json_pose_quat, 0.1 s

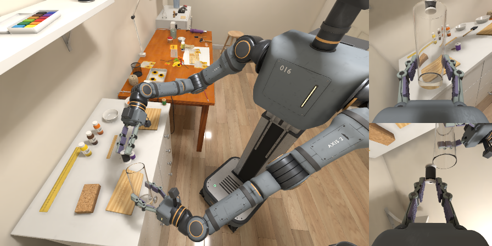R 635 -258 254, 71 59 -38, -50 81 31, 26. L 654 -145 128, 32 -94 -9, -90 -28 -34, 60. Camera 687 118 743, -44 -51 -74, -77 64 2
{"right": {"position": [0.635, -0.258, 0.254], "rotation": [0.483, -0.146, 0.818, 0.274], "gripper": 0.026}, "left": {"position": [0.654, -0.145, 0.128], "rotation": [0.292, 0.519, -0.525, 0.608], "gripper": 0.060}}

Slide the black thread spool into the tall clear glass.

{"right": {"position": [0.622, -0.235, 0.274], "rotation": [0.495, -0.156, 0.796, 0.311], "gripper": 0.021}, "left": {"position": [0.655, -0.145, 0.128], "rotation": [0.292, 0.519, -0.525, 0.609], "gripper": 0.050}}
